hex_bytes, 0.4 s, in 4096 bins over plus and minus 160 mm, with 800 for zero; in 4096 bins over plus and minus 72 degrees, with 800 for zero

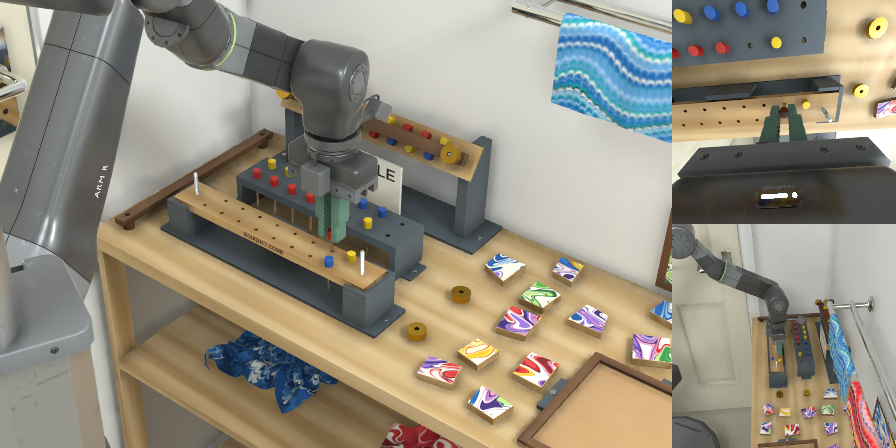R 0 844 1201, 0 100 0, 79 0 -62, 11. Camera 944, 0 57 82, 100 -1 0

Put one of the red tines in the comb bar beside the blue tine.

7F9807904800800800FFF
